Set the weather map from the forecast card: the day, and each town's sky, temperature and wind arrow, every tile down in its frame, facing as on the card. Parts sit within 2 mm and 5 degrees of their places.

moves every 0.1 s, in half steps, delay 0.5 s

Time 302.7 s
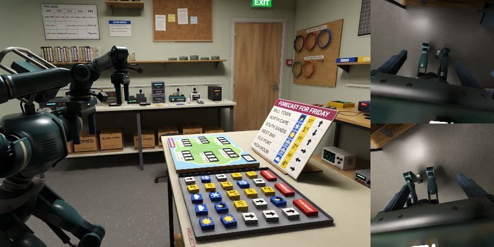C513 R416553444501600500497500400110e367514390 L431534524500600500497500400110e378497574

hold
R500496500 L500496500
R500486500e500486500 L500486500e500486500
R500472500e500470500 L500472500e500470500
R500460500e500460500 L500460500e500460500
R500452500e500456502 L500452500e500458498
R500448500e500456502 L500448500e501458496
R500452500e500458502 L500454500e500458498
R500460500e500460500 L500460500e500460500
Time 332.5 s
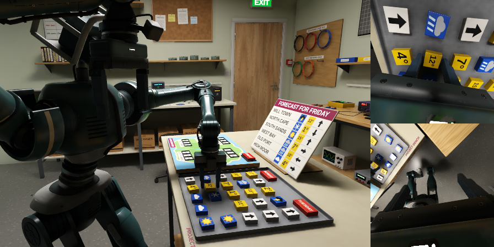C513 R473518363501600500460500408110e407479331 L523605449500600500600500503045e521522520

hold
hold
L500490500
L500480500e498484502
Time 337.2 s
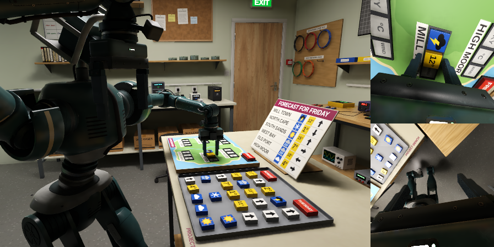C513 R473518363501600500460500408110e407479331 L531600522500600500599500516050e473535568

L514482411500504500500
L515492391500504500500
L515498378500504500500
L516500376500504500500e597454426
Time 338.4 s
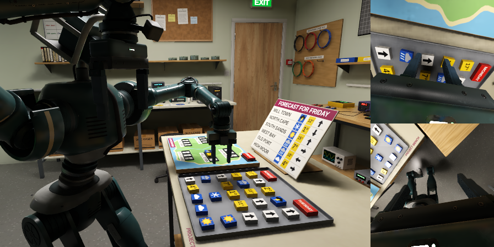C513 R473518363501600499460500408110e407479331 L537592473500600500600500510050e508519543

L516500376498504500500e517506381
L516502376498504500500
L517510381500504500500
L515518391500504500500
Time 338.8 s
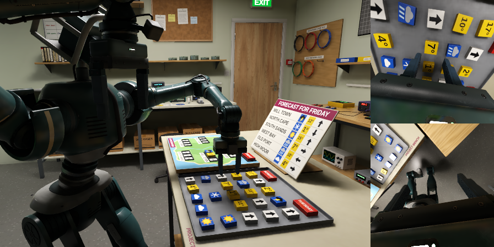C513 R473518363501600499460500408110e407479331 L541592446500600501600500507050e520516519

L512524412498504498500
L510526439498504498500
L508522467
L505518487
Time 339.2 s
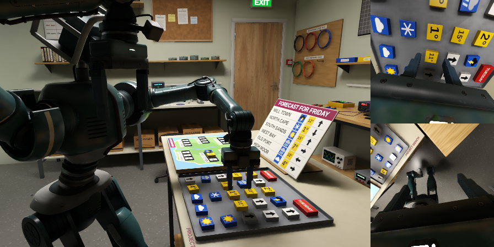C513 R473518363501600500460500408110e407480332 L544593419500600500600500504050e524517493

hold
hold
hold
hold
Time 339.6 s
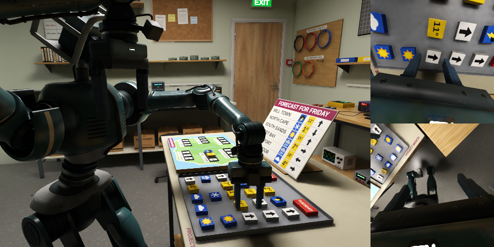C513 R473518363501600500460500408110e407479332 L546598402500600500600500501050e521523472

L502508500
L502516500500498500500
L502522500
L502522500500498500495
L500518500
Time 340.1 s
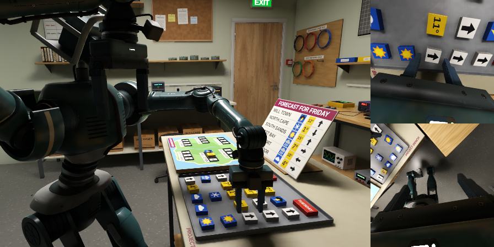C513 R473518363501600500460500408110e407479332 L546599401500600500600500501050e521525470

L500512500
hold
L500502500
L500500498500500500482
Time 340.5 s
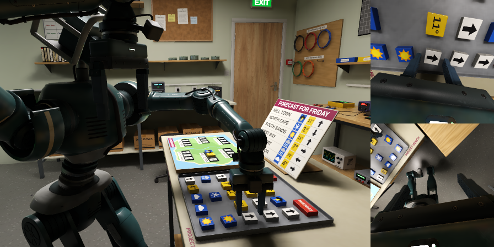C513 R473518363501600500460500408110e407480332 L546601402500600500600500502050e521527470

hold
hold
hold
hold
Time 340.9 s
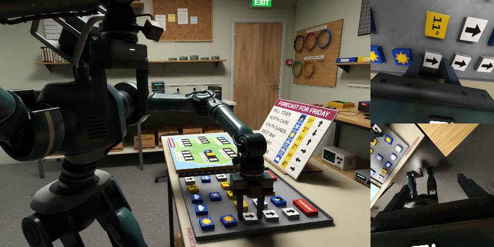C513 R473518363501600500460500408110e407480332 L546605402500600500600500503045e521528469

hold
L500492500
L500480502
L499466504
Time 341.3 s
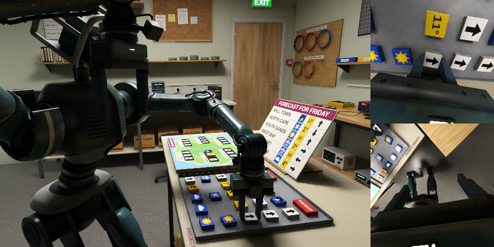C513 R473518363501600500460500408110e407480332 L547605401500600500600500503035e521529469

L498456510
L495454530
L493458556500498500500
L491470586
L488484608502496502500
L485496620502496502500e502476617
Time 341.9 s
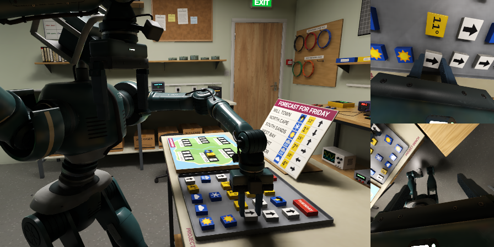C513 R473518363501600500460500408110e407480332 L546601402500600500600500503035e521526470

L484500624500496500500e493482620
L484502626500496500500e483486619
L484502626502496502500e475498617
L484502626502496502500e466502615
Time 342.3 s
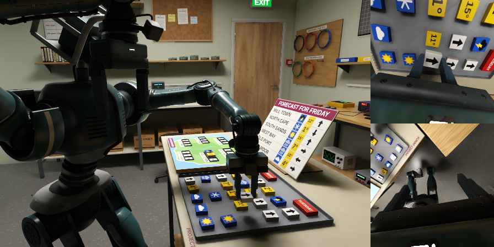C513 R473518363501600500460500408110e407480331 L545593410501600499600499503035e523519483

L484502626502496500500
L484500626502496500500
L484500624502496500500
L484502626500496500500
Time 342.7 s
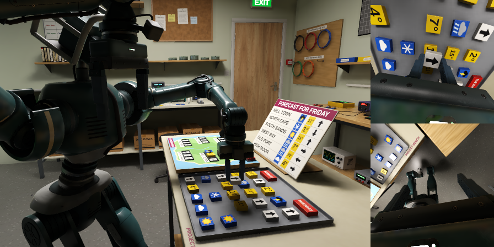C513 R473518363501600500460500408110e407480331 L542592439501600499600499507035e522515509

L484502626500496500500
L485502622502496500500
L484504617502496502500
L487508604502496502500
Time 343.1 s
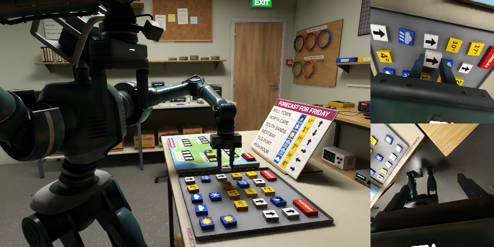C513 R473518363501600500460500408110e407480332 L539592466500600500600500510035e513517534

L490512582502496500500
L495516550
L499516524
L500514508
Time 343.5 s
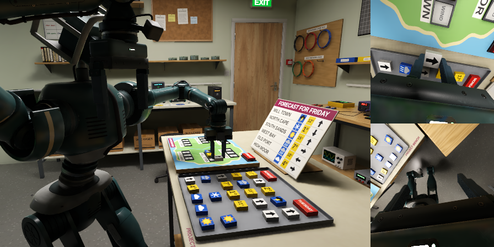C513 R473518363501600500460500408110e407480332 L535592493501600499599499512035e496524556

L500510502
L500506500
hold
hold
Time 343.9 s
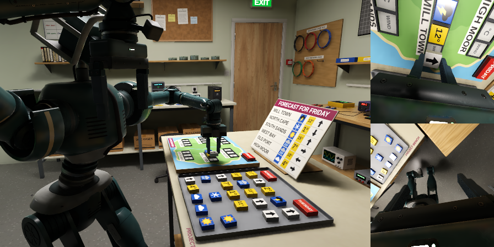C513 R473518363501600500460500408110e407480332 L533594510500600500599500515035e482531565

hold
L502504500
L502508500
L500510500
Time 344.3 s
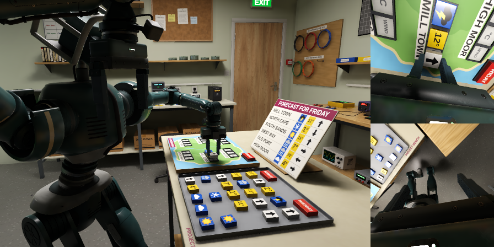C513 R473518363501600500460500408110e407480332 L533596511500600500599500515035e481531565

L500512500
L500512500
L500512500
hold
hold
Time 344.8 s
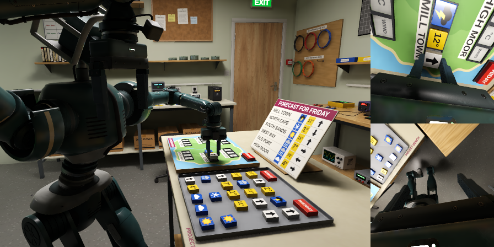C513 R473518363501600500460500408110e407480332 L533597511500600500599500515035e482531565

hold
L500500500498500500510
L500500500498500500508
L500500500500500500500
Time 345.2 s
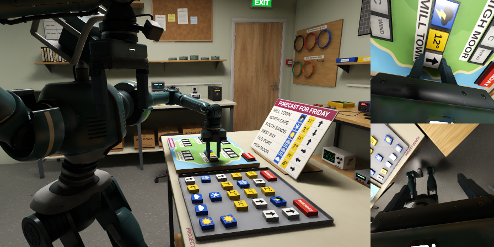C513 R473518363501600500460500408110e407480332 L533600511500600500599500515035e482531565

hold
L500496500500500500507
L500490500
L500482498
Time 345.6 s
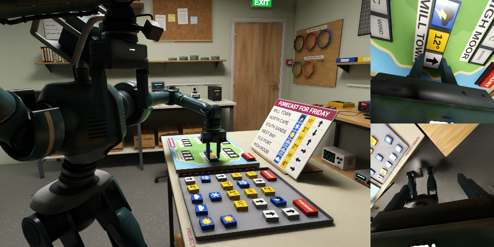C513 R473518363501600500460500408110e407480332 L533600511500600500599500515040e482531565

L499474494
L497472477
L494474454
L494478427
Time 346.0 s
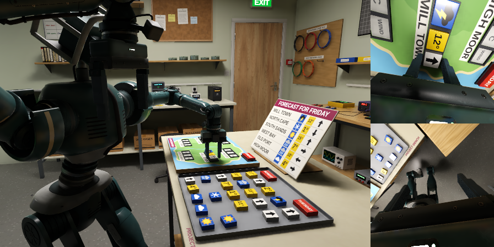C513 R473518363501600500460500408110e407480332 L533600511500600500599500515049e482531565

L491488402e570466454
L489496385e584456437
L490498381
L489500378500502500500
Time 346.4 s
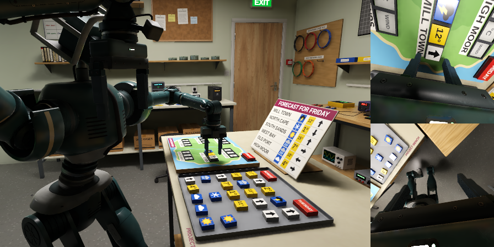C513 R473518363501600500460500408110e407480332 L533595509500600500599500515050e483531564

L489500378
L489500378
L489500377e560476390
L490506379
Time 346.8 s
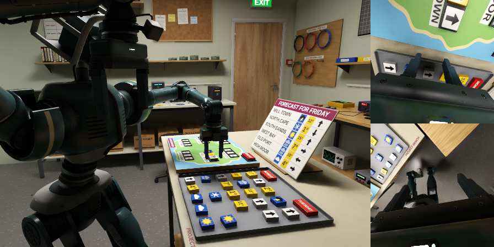C513 R473518363501600499460500408110e407479332 L531592490500600500599500515050e496524555

L491512385
L490522401
L492526424
L496524452
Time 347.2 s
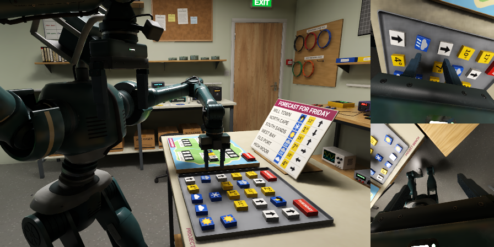C513 R473518363501600499460500408110e407479332 L528592460500600500599500514050e513518535

L499518477
L501512494
L500506500
hold
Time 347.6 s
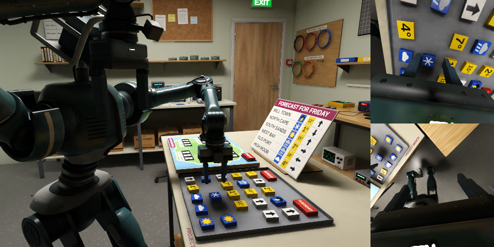C513 R473518363501600500460500408110e407480332 L526596437500600500599500514050e522517511

hold
hold
L502506500
L502514500
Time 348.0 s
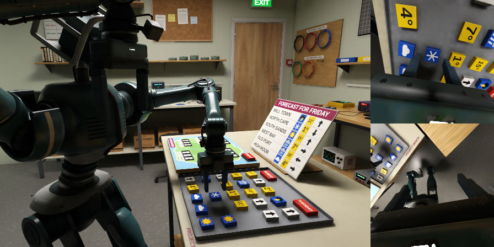C513 R473518363501600500460500408110e407480332 L525599433500600500599500514050e524519504

L500522500500498498500
L500522500500498498495
L500518500
L500512500
L500506500
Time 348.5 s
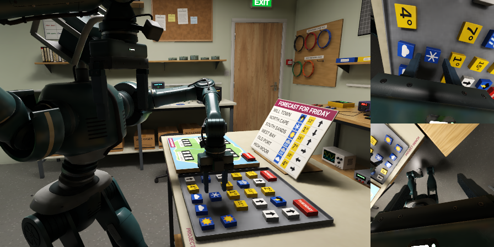C513 R473518363501600500460500408110e407480332 L525600433500600500599500514050e524519504

hold
L500500500500500500482
hold
hold
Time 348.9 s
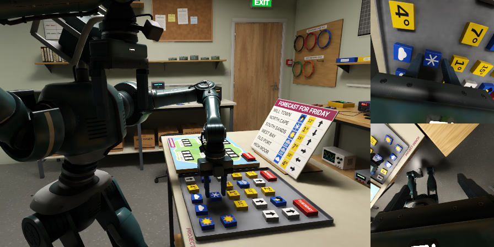C513 R473518363501600500460500408110e407480332 L525604433501600500599499515045e524521503

hold
hold
hold
L500490500
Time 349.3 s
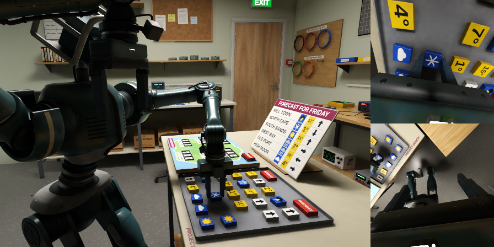C513 R473518363501600500460500408110e407480332 L525605433501600500599499515036e524522503

L500480500
L500466502
L502458509e495472513
L506454530
L510460558
L513474587500500502500
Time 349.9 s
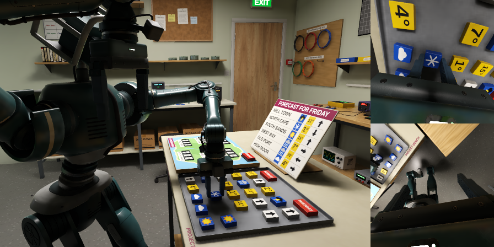C513 R473518363501600500460500408110e407480332 L525603433501600500599499515035e524521503

L518486609
L520494619
L521498624
L523502626e438516603
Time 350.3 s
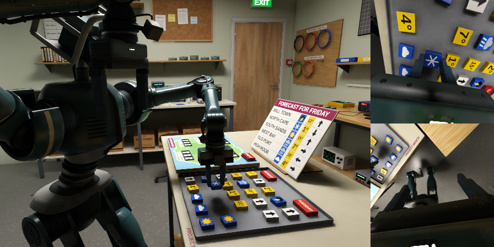C513 R473518363501600500460500408110e407479331 L526595437501600500599499515035e523516507

L523502626e432516593
L523500626
L521500626
L521502626
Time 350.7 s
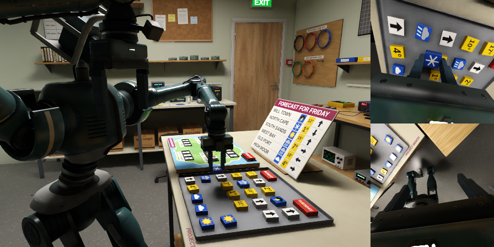C513 R473518363501600500460500408110e407479331 L530592457500600499599500515035e516517529

L523500626
L523500624
L523500624
L523500626
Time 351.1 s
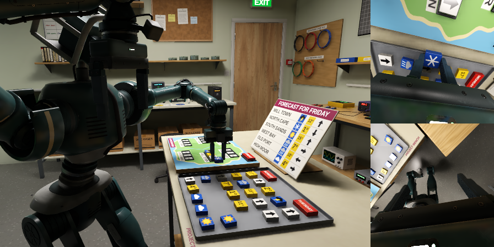C513 R473518363501600500460500408110e407479331 L535592488500600499599500515035e501521550

L521502626
L521502624
L523500624e476514507
L523500624e487514503
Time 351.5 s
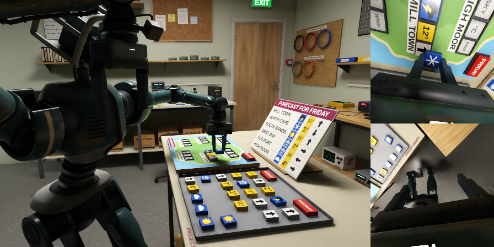C513 R473518363501600500460500408110e407479331 L540592515500600499599500515035e485529563

L523500624
L523500624
L523500624
L524500622
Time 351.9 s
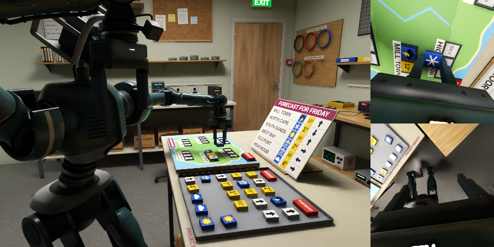C513 R473518363501600500460500408110e407479331 L545592542500600500599500515035e475533568

L524502618
L522506601500502500500
L519510580
L515512551502500498500
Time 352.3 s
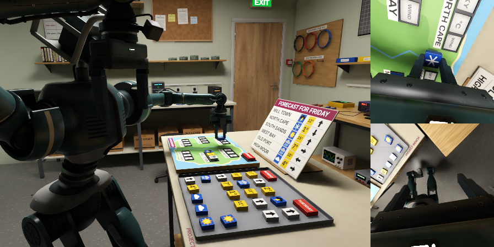C513 R473518363501600500460500408110e407479331 L550592569500600499599500515035e475534568

L511512525
L504512509
L502510500
hold
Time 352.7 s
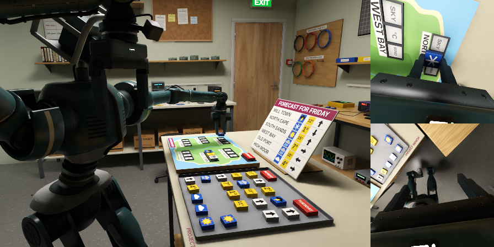C513 R473518363501600500460500408110e407479331 L554593590499600499599501515035e485530563

hold
hold
L500504498
L500510498
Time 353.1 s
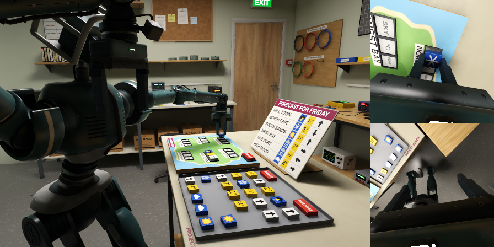C513 R473518363501600500460500408110e407479331 L555596598500600500599500515035e493529558

L500514500
L500514500
L500512500
L500512500
hold
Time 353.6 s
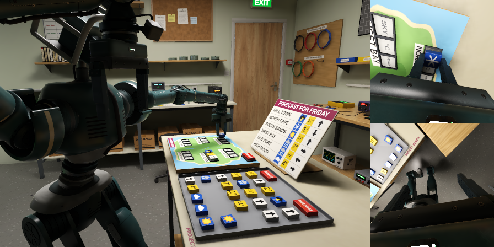C513 R473518363501600500460500408110e407479331 L555596597500600500599500515035e493530558

hold
hold
L500500500500500500510
L500500500500500500508
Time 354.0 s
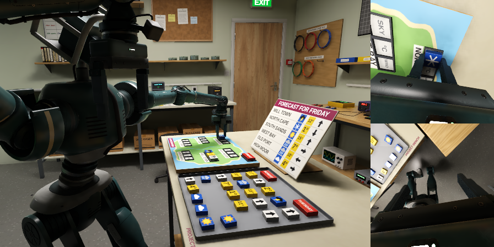C513 R473518363501600500460500408110e407479331 L555599597500600500599500515035e493530558

hold
hold
L500496500500500500507
L500490500
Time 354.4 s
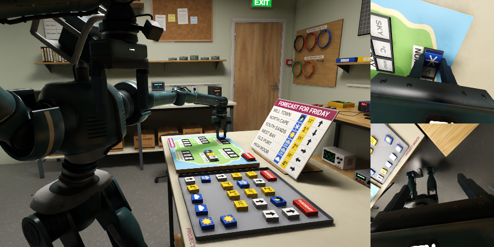C513 R473518363501600500460500408110e407479331 L555600597500600500599500515035e494531558

L500482498
L499476494
L497472477
L495474452
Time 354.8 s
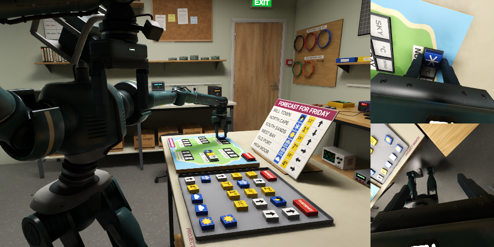C513 R473518363501600500460500408110e407479331 L555600597500600500599500515043e494531558

L492480424
L492488400
L492496383
L491498375
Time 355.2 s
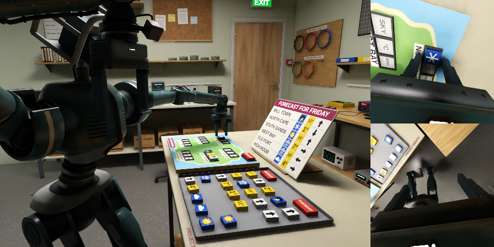C513 R473518363501600500460500408110e407479331 L556597597500600500599500515050e492530559

L490500373
L488502372
L488502372
L490502371
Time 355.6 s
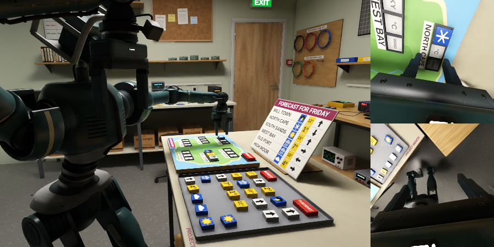C513 R473518363501600500460500408110e407479331 L554592582500600500599500515050e481531565

L490500371
L490500373
L489500375
Re502500500 L489500375500502500500e555476467
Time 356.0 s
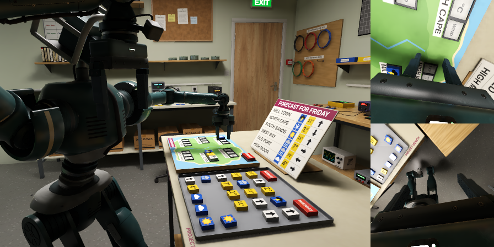C513 R473518363501600500460500408110e407479331 L552592558501600501599499515050e478532567

L489500375
L491498375
L489502375
L491500375
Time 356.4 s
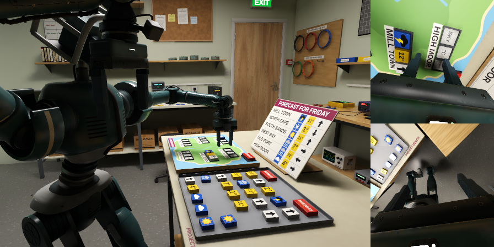C513 R473518363501600500460500408110e407479331 L549592528500600500599500515050e484530564

L489498375e567474423
L489498375e562472418
L491500375e557478410
L491502375
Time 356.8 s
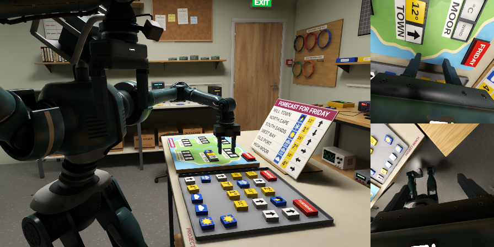C513 R473518363501600500460500408110e407479331 L547592500501600501599499514050e497525555

L491506377
L490514383
L490522397
L495526423498502500500
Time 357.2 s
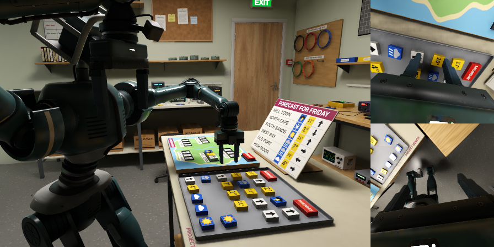C513 R473518363501600499460500408110e407479331 L545592477500600501599500514050e511519538

L498524452
L499520477
L500512492
hold
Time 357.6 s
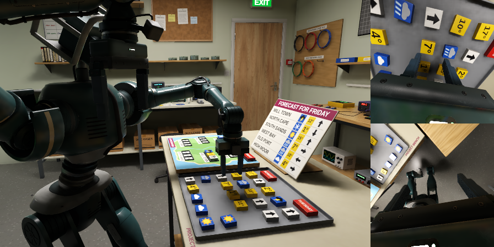C513 R473518363501600500460500408110e407480332 L543593450500600500599500514050e521518516

hold
hold
hold
L500506502500498500500
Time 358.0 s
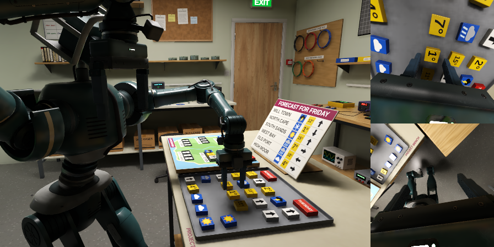C513 R473518363501600500460500408110e407480332 L541599435500600500599500513050e524521505

L500514502
L500522502
L500522500500498500495e502504492
L500518500
L500512500500500500500
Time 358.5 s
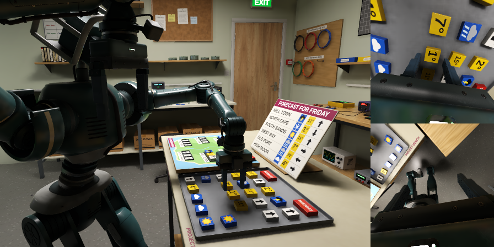C513 R473518363501600500460500408110e407480331 L541599435500600500599500513050e524521505

L500508500
hold
hold
L500500500500500500482
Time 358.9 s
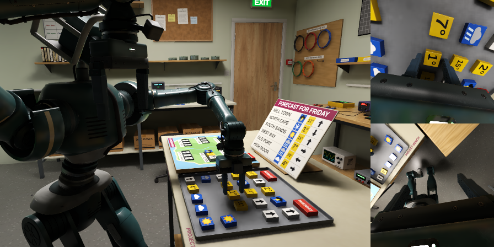C513 R473518363501600500460500408110e407480331 L541604435500600500599500515045e524523504

hold
hold
hold
hold
hold
